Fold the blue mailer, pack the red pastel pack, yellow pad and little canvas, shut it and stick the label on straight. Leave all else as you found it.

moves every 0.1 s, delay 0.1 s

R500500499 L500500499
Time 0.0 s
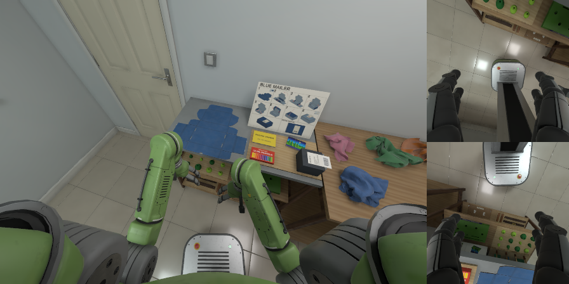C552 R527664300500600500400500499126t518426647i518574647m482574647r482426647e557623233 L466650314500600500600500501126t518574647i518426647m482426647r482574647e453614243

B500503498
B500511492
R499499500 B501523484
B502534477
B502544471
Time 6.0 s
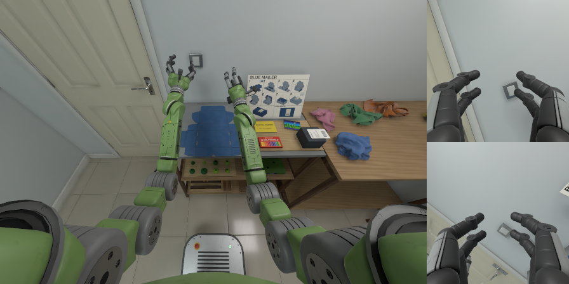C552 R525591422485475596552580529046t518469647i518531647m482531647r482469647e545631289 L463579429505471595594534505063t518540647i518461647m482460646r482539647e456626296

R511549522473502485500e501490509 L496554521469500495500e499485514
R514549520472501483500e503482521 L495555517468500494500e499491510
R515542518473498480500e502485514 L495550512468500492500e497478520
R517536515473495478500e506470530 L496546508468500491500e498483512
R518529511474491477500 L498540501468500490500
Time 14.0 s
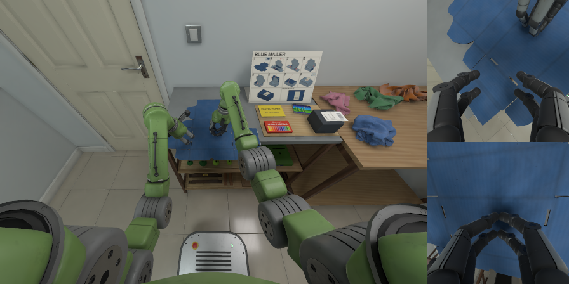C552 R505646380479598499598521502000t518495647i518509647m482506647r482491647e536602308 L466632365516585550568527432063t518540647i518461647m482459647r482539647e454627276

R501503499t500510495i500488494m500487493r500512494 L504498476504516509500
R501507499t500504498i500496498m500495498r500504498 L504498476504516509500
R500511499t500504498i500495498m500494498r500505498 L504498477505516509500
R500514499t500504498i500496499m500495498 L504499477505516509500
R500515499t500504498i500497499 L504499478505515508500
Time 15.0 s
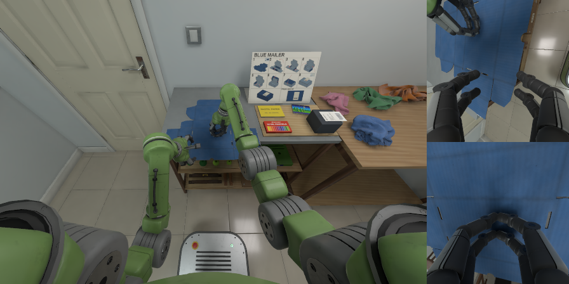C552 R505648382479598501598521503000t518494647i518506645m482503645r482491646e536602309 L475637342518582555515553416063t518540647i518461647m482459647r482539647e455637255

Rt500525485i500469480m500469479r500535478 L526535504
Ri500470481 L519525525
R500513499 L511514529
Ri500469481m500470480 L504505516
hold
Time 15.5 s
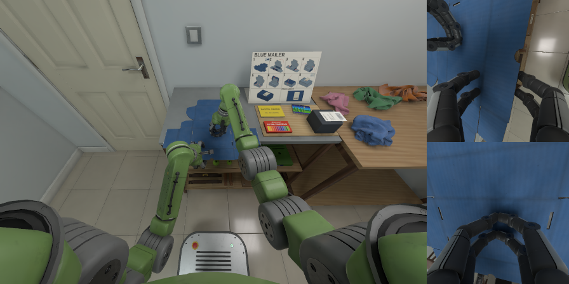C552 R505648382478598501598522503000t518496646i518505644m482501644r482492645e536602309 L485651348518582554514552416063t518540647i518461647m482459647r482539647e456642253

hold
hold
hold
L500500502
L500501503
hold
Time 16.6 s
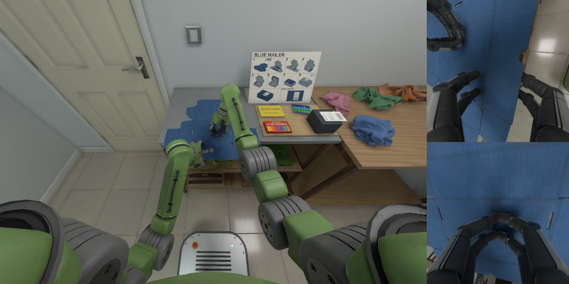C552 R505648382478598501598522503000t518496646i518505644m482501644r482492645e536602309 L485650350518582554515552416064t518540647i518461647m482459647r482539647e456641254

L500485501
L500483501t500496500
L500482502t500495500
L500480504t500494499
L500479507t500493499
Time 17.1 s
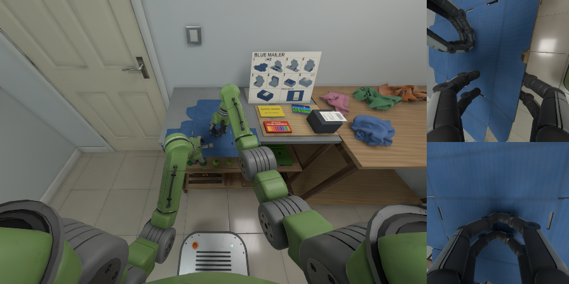C552 R505648382478598501598522503000t518496646i518505644m482501644r482492645e536602309 L485643351518582554515553416067t518544647i518461647m482459647r482539647e457639258

L500480511
L500482514t500493499
L500483518
L500486521t500492499e505492525
L500490523t500495500i500504500m500505500r500495500
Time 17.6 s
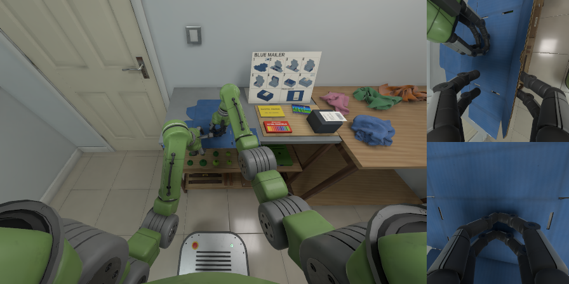C552 R505648382478598501598522503000t518496646i518505644m482501644r482492645e536602309 L485633356518582554514552416066t518542646i518461647m482459647r482540647e459634268

L500494525t500494500i500509499m500509499r500490499
L500499524t500495500i500507499m500507499
L499503522t500497500r500492500
L499505518501500500500t501500500i500499501m500499501r500494500
L500506514t500502500i500493501m500494501r500499500
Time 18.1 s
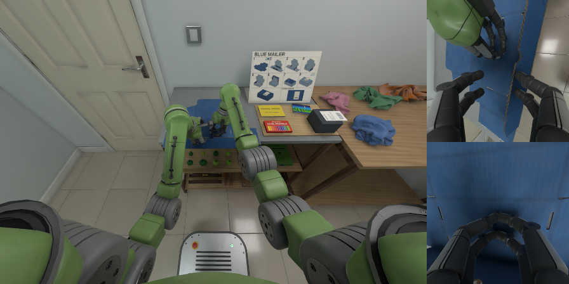C552 R505647382478598501598522503000t518496646i518505644m482501644r482492645e536601309 L484630368519582554515552416053t518537647i518468646m482467646r482540647e461630279

L500506510t500503500i500493501m500493501r500499500
L500505506m500495500
L500505503t500501500r500496500
Lr500495500
hold
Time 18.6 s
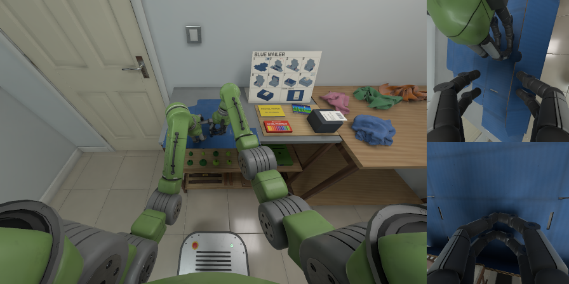C552 R505647382478598501598522503000t518496646i518505644m482501644r482492645e536601309 L484632373518582554515552416063t518540647i518461647m482460647r482543647e461630281

Lr500494500
hold
Lr500493500
L500502500
L500498493r500492500
L501495486
L501496480r500493499
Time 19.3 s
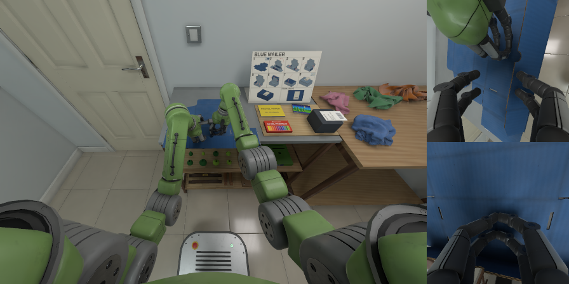C552 R505647382478598501598522503000t518496646i518505644m482501644r482492645e536601309 L484630370518582555515553416063t518540646i518461647m482460647r482541647e461630280

L502499477499501501500
L507509478494501504500
L514519480490502507500r500498500
L518523481487502509500r500500501
L517524481486502509500r500502501
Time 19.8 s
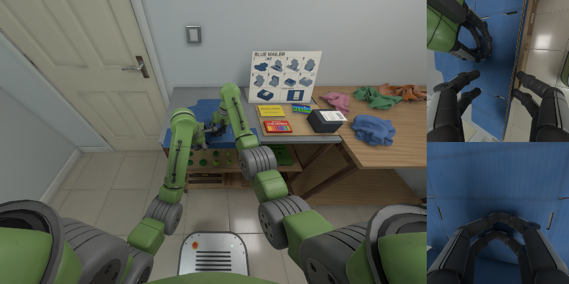C552 R505647382478598501598522503000t518496646i518505644m482501644r482492645e536601309 L489634359514588546510545411063t518540646i518461647m482460647r482535646e462630275

L517523482487502509500r500504501
R501511498 L516522483488502509500r500504500
R500498497 L510517490492501506500
R500486497 L503511497
R499483498 L500505498
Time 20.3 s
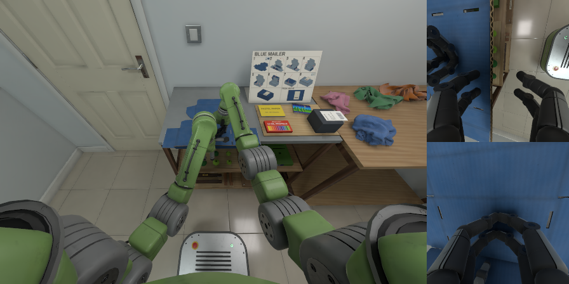C552 R505646381479598500598521502000t518496646i518505645m482501645r482492646e536601307 L495645350502596528503528404063t518540646i518461647m482460647r482540647e467626273

hold
L500499497
hold
R501500500
hold
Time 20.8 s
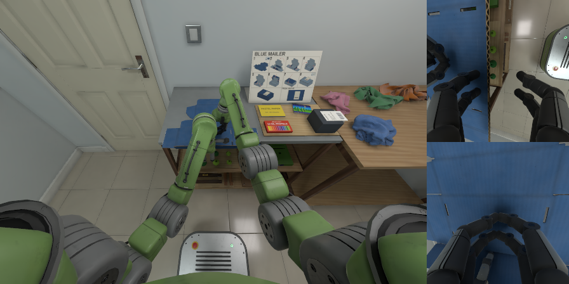C552 R505643381479598500598521503000t518496646i518506645m482501645r482492646e536598307 L495646350502596528503528404063t518540646i518461647m482460647r482540647e467627273

Rt500521488i500472484m500473483r500530482 L500500499
R501499499t500514492i500481490m500482489r500521488
Rt500507496i500491496m500492496r500511495 L500499497
Rt500501499i500499500m500500499r500503499
Ri500500499
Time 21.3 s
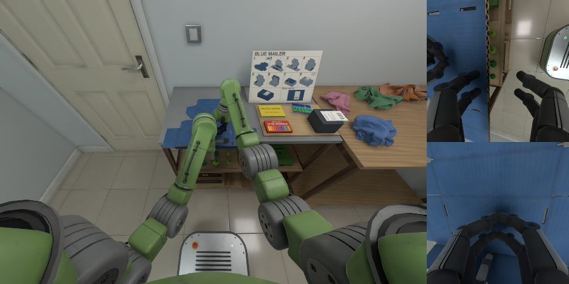C552 R505643381479598500598521503000t518495646i518506645m482503645r482492646e536598307 L495646350502596528503528404063t518540646i518461647m482460647r482540647e467627272

Ri500499499m500499499
R507491501t500499499i500501500m500501500r500500499 L500501500
R520476505t500488501i500511502m500512502r500490501 L500503499
R530466508501501501500t500476501i500522502m500525502r500479501 L500505499
R534466509502501504500t500476500i500524501m500526501r500477501 L501505499
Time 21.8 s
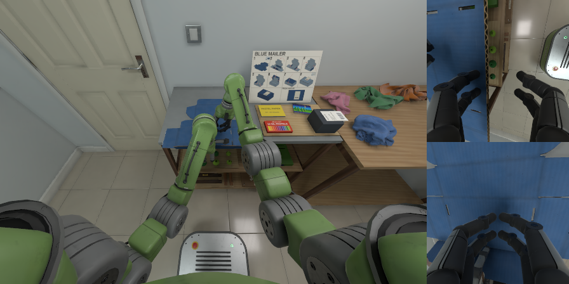C552 R510636383479598500598521502010t518487647i518513646m482511646r482486646e538595308 L495647350502596528503528404063t518540646i518461647m482460647r482540647e467627272

R533475509503501508500i500516500r500485500e524479500 L501504499e500503501
R529488508506502512500m500508499 Le500501500
R524497506507503515500t500499500i500502499
R522501506508503516500
R522500506508502516500t500501500i500499500m500499500 L499499499
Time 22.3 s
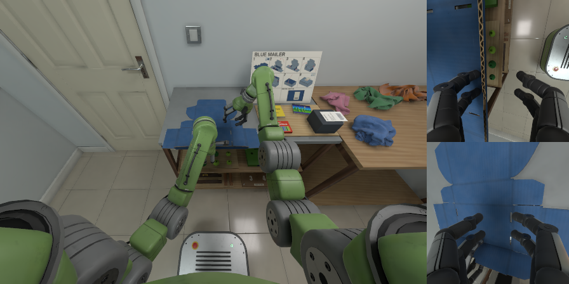C552 R525629388460591510592540502049t518467646i518532646m482532646r482468647e550592307 L496649350502596528503528404063t518540646i518461647m482460647r482540647e466629272

R522501506508502516500r500501499
R522501506508503516500t500501500
R522501506508503516500t500501500i500499500r500501500
R521501506508503515500
R521501506507502515500
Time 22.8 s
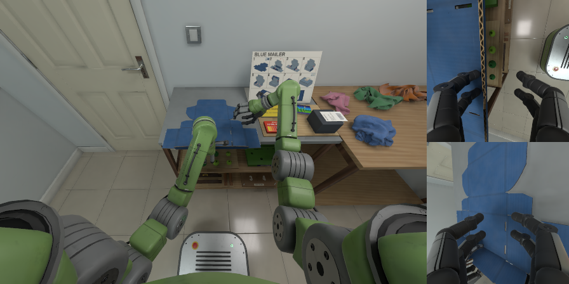C552 R535629392438575523578562505047t518468646i518532647m482531646r482469646e562600303 L495649350502596528503528404063t518540646i518461647m482460647r482540647e466629272

R521501506507502516500 L499501499
R521501507508503516500 L499504499
R521502506508503516500 L499506498
R521501506508503516500 L500506497
R516509509508502514500e514509504 L500508497
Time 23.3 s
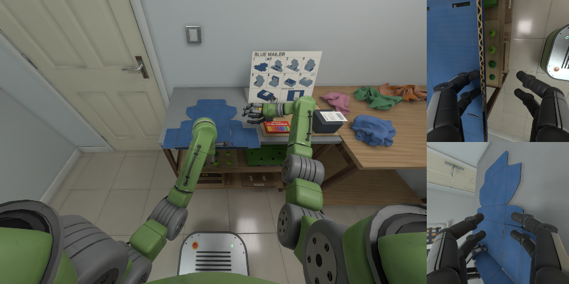C552 R547629397420548535555583512047t518469646i518531647m482531646r482469647e571605302 L495651350502596529503529404063t518540646i518460647m482459646r482540647e466630271

R507523512506500511500e511508511 L499508498e500504501
R501524511504500507500e507503512 L499506499e499500498
R499511506e503498506 L499503499m500503501e499498498
R498502500501501501500e500499502 L499502498m500503501e500499500
Re500500500 Le500500501
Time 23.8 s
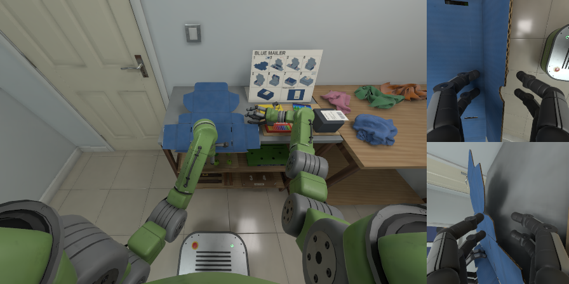C552 R551635402414533539542589519047t518469646i518531647m482531646r482469647e576605305 L495652349502596529503529404063t518540646i518460647m482458647r482540647e465629270

Lm500503500
Lm500503500
L499501500
R499499499 Lm500503500
hold
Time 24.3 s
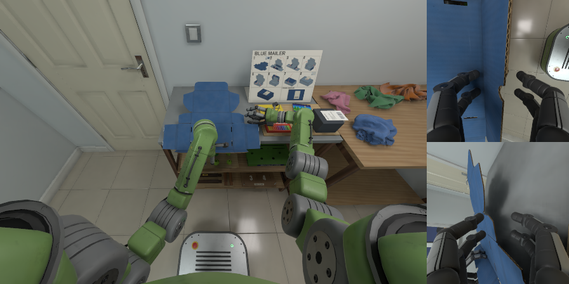C552 R551635402414532540542589518047t518469646i518531647m482531646r482469647e576605305 L495652349502596529503529404063t518540646i518460647m482460647r482540647e465629270

hold
R485499500500496499500t500502500i500497500m500498500r500503500
R470500501501492499500t500504500i500495500m500496500r500505500
R462500501501491500500t500504500i500495500m500496500r500505500
R461500500501491500500t500504500i500495500m500496500r500505500
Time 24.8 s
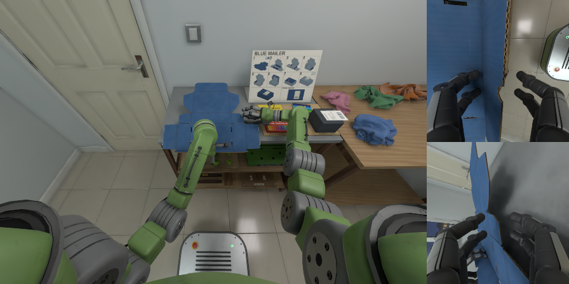C552 R542635402412532533541589522041t518471646i518528647m482529646r482472647e574604308 L495652349502596529503529404063t518540646i518460647m482461647r482540647e465629270

R463500500501491499500t500504500i500495500m500496500r500505500
R467500499500492499500t500504500i500495500m500496500r500505500 Lm500501500
R474500499500494500500t500504500i500495500m500496500r500505500
R481500499500495500500t500504500i500495500m500496500r500505500
R490499499t500504500i500495500m500496500r500505500
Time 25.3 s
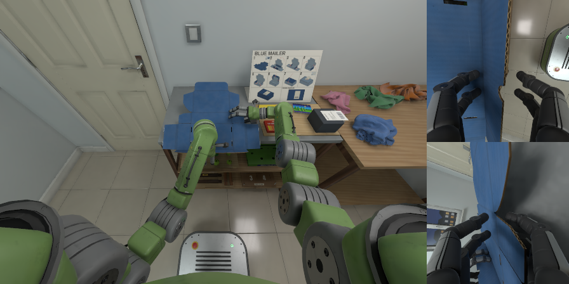C552 R526636402408532521537588528027t518478646i518521647m482523646r482479647e568600314 L495652349502596529502529404063t518540646i518460647m482461647r482540647e466629270

Rt500504500i500495500m500501500r500505500 Lm500500499
Rt500504500i500495500r500505500
Rt500504500i500495500r500505500 Lm500499500
Rt500504500i500495500r500505500
Rt500504500i500495500r500505500
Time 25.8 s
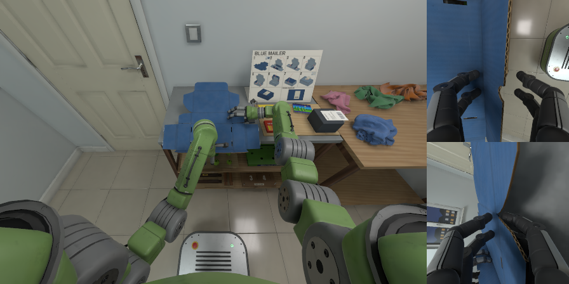C552 R524636402407533519537588529014t518484646i518514647m482523646r482487647e567599315 L495652349502596528503528404063t518540646i518460647m482461646r482540647e465629270

Rt500504500i500495500r500505500
R499499499502499500500t500504500i500495500r500505500 Lm500499501
R499501499507497498500t500504501i500495500r500506500 L499497500
R499504500513496497500t500504500i500499499r500501499 L499494500m500498501
R499506499516495496500t500505500i500499499 L499492501
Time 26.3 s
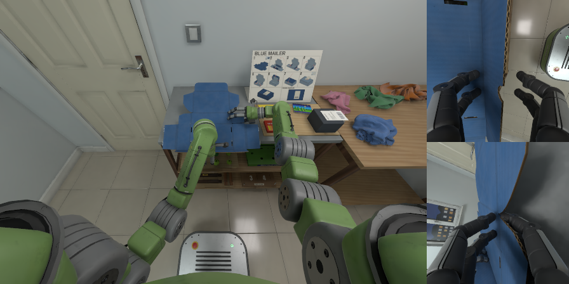C552 R524636402407533519537585536003t518490647i518510648m482524646r482491648e567599316 L495651349502596528503528404063t518540646i518460647m482460647r482540647e466629270

R499505499517494496500t500501500i500495498r500505498 L499493500
R499505497517494496500t500505497i500485494m500491497r500516494 L499494500m500500499
R499505496517494496500t500512493i500472487m500478493r500528487 L499495502
R499507495517494496500t500520488i500462477m500469486r500540476 L500494510
R500506495518494496500i500460474m500475487r500542473 L500494519
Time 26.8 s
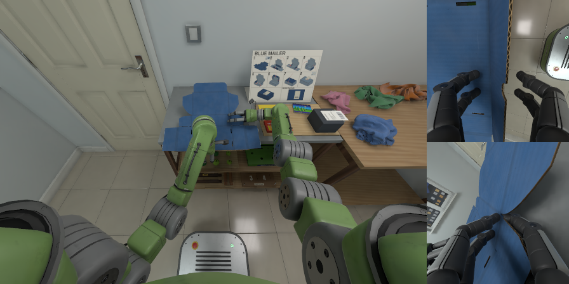C552 R524640402407532519537568563000t518499643i518512648m482510642r482488648e567601316 L495648350502596528503528404063t518540646i518460647m482460646r482540647e466627271

R500503494518494496500i500459473m500487493 L500498524
R500499493518494495500i500459474 L499502523
R500497492518494495500t500513492i500460475m500486493 L499505514
R500497492517493495500m500485492r500539474 L499507503
R500497492517493495500m500484491r500538475 L499509499
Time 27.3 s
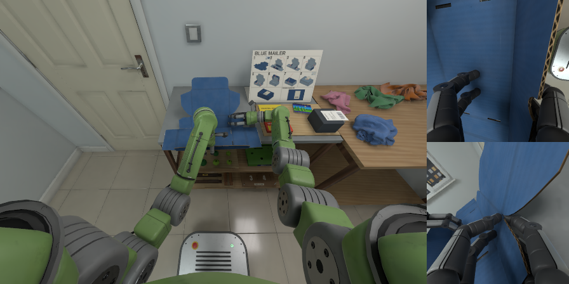C552 R524640399407531520533543584000t519501642i518512648m482509643r482492647e566607312 L495649360502596528503528404063t518540646i518460647m482460646r482540647e468625280

R499497493517493495500m500482490r500536476 L499512499m500500501
R499498493517494495500
R499498494517494495500t500511494m500480488r500532478 L499511499m500501502
R499499494516493495500 Lm500502502
R499498494516493495500
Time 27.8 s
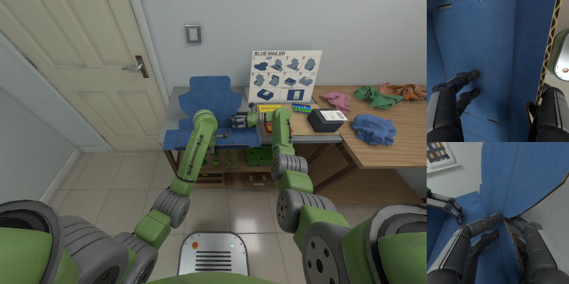C552 R524639396407531520525514596000t519501641i518512648m482510644r482495647e566612309 L495650361502595531503531405065t518540646i518459646m482459646r482540647e468626279

R498499494516494495500
R498499493516494494500i500460474m500479486r500530479
R498500493515494493500 Li500502500m500503502
R498500493515494493500r500529481
R497501493515493492500
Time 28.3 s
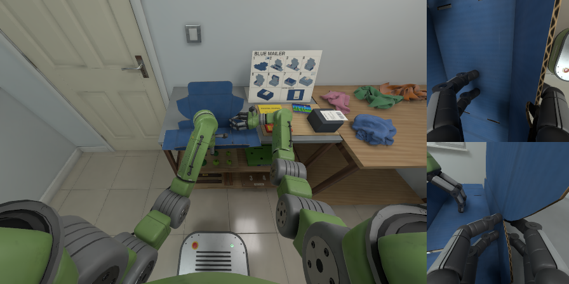C552 R525638393408532520516485598000t519501641i518512648m482510644r482496646e565616306 L495650361501595532503531405065t518540646i518459647m482459646r482540647e467627279

R497501493514493492500
R496502494513493492500 Lm500503503
R496502494512494493500 Li500503500m500504503
R496502496508496494500t499511495i500460474
Li500501500
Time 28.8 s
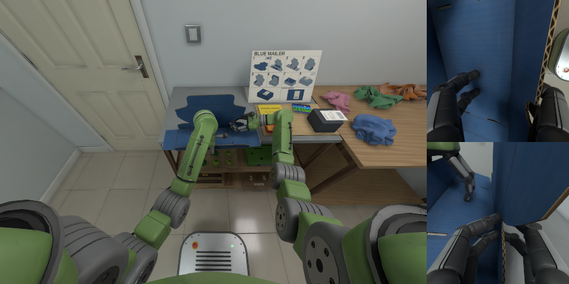C552 R525639390409536519504461592000t519500642i518511647m482510643r482496646e565619303 L495649361501595532503532405063t518540646i518461647m482459647r482540647e467627279

hold
hold
Li500499500
R495501500499501498500t500507497i500478490m500489494r500515492 Lm500505501
R494501499497502499500t500501500i500499500m500500501r500501500
R493501499496503499500t500499500i500501500m500501500r500499500
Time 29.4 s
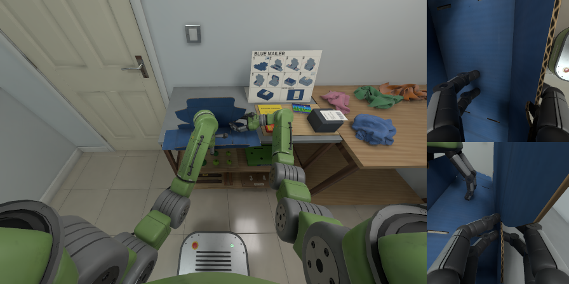C552 R525639390409537519503460591000t518499643i518511647m482510643r482496646e565619303 L495649361501595532503532405063t518540646i518460647m482459647r482540647e467627279

R492501498496503499500t500498500i500501500m500501500r500498500
R493501497496503500500t500497500i500500499m500500499r500497500
R495501498496504501500t500497500i500500499m500500499r500496500
R496501498495504501500t500489501i500505498m500508500r500487500 Lm500505501
R496501498495503501500t500482503i500511498m500517501r500482500
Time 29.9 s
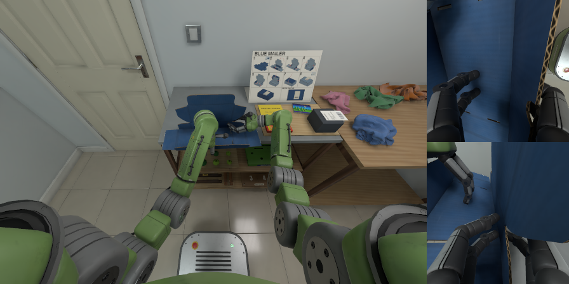C552 R523639389410537522508466594005t518496643i518517648m482516644r482493646e564621300 L495649361501595532503532405064t518540646i518460647m482459647r482540647e468627279

R496501498495503502500t500478503i500517498m500525501r500479501 Lm500506501
R497500498495504502500t500478502i500519497m500524501r500480500
R497499498496504501500t500483501i500518497m500517501r500484500
R497500498496503501500i500514498m500511500
R497500499496503501500t500495500m500506500 Lm500507502
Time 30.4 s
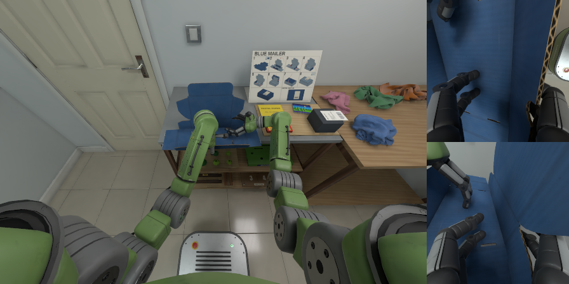C552 R522639388410537524515474595059t518466647i518541645m482545646r482466647e563623298 L495649361501595532503532405064t518540646i518460646m482459646r482540647e468627279

R496501499496503501500i500503500
R496501498496503501500i500499501
R496501498496503502500i500497502m500499501r500499500
R496501499496504502500i500495502m500497501
R495502498496504502500i500493502m500496501
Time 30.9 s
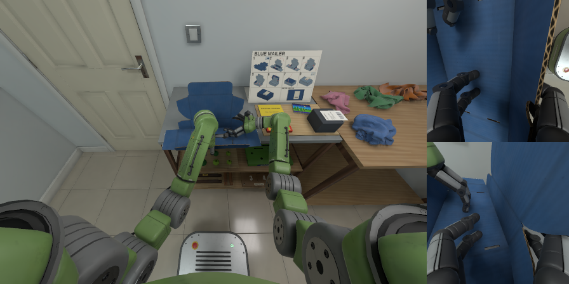C552 R521639388411537526521481596071t518461647i518548645m482551646r482462646e562624296 L495649362501595532503532405064t518540646i518460646m482459647r482540647e468627279

R495502498496503502500i500493501m500496500 Lm500508501
R495502498496503502500i500493501m500496500
R495505499496502501500m500496500
R496510499498501501500i500495500
R497514500m500497500
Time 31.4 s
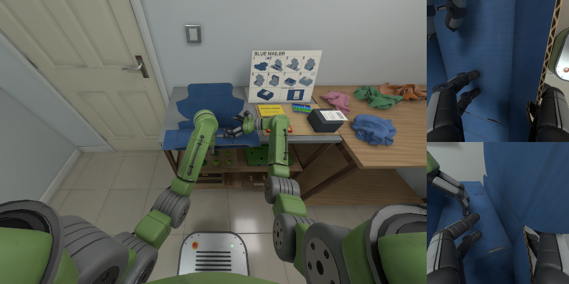C552 R520640387412538529527488596063t518461647i518540647m482547647r482461646e561626294 L495649362501595532503532405064t518540646i518460646m482459647r482540647e468627279

R498516500i500498500 Lm500508501
R499514499m500499500
R499514499
Ri500498500 Lm500510500
Rm500501500r500499502
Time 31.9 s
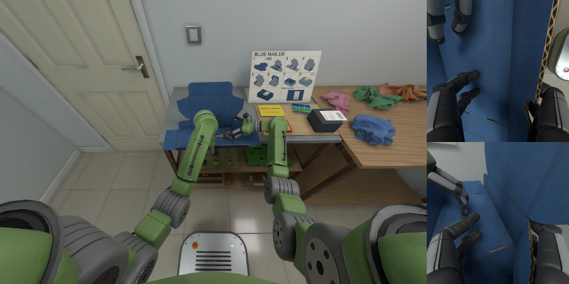C552 R519642388411536529527490596062t518461647i518539647m482544647r482462646e561626295 L495650362501595532503532405064t518540646i518460646m482458647r482540647e468627280

Lm500511500
hold
Ri500497499m500501500 L494503494496500497500t500495500i500505500m500507500r500495500
Rm500501500 L483490482495500493500m500506500e487500490
Rr500499501e498506496 L471483479496499487500m500505500e478499486
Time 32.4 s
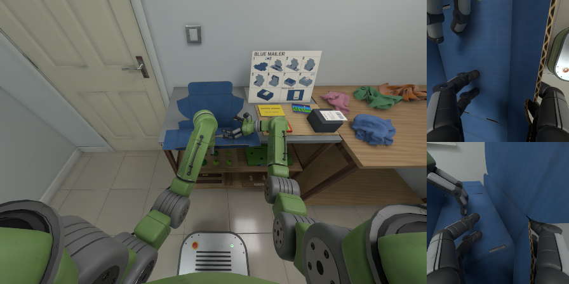C552 R519642388411535529527490596062t518461647i518539647m482545647r482461646e561626295 L494649361502595531503531405062t518539647i518461647m482457647r482539647e467627279

Rm500501500 L463487488497499480500t500499500i500501500r500499500e472500486
Rm500501500r500500502 L460495495497499476500t500496499i500506499m500506499r500494499e470503489
Rm500501500 L459498498497499474500t500499500i500501500m500503500r500499500e472504491
L459499499497499474500t500501500
L459499499497498475500m500499500
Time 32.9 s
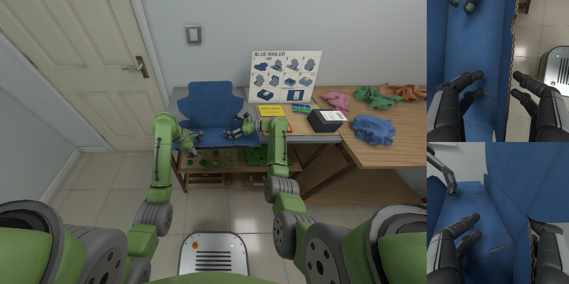C552 R520642388411536528527491596063t518461647i518540646m482546647r482461646e561627295 L477644354536589527514524404050t518533646i518467646m482466646r482533646e454629272

L460499498498498475500
L461499498498499475500
L461500499498499475500
L461500499498498475500
Rr500499501 L462500502498498476500
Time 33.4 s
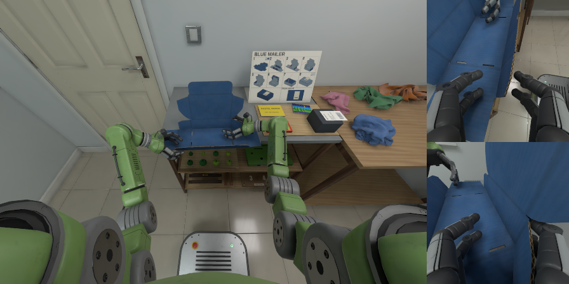C552 R520643388411536528527491596063t518461647i518540646m482546647r482461647e561627295 L457643352572564526525511404053t518535646i518466646m482465646r482534647e441628270

Ri500496500 L464500509499498477500
L474500525499496483500
L488500545499493493500
L498500559500492499500
L502500564500491501500
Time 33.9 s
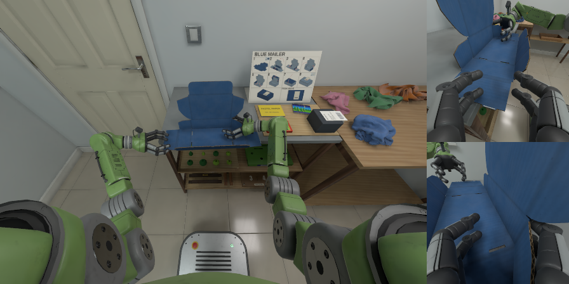C552 R520643388411536528527491596063t518461647i518540647m482546647r482461646e562627295 L442642362588537530532499405053t518535646i518466646m482465646r482535647e430624280

L513500555500491502500
L531501539501493502500
L538501519
Rm500499500 L532501500500499501500
L521500487500502501500
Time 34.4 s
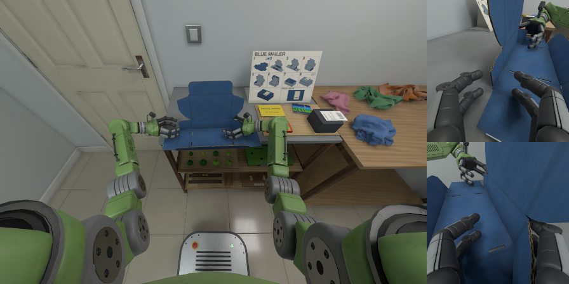C552 R520643387411536528527491596062t518461647i518539647m482546647r482460646e562626294 L451642386584537539542500409054t518535646i518465646m482465646r482535647e431620292

L511500480500505501500
L507501478501508500500e503506492
L507501479500508500500e502505493
Rr500499502 L513501483500507500500e505504495
L520500489500505500500e508504494
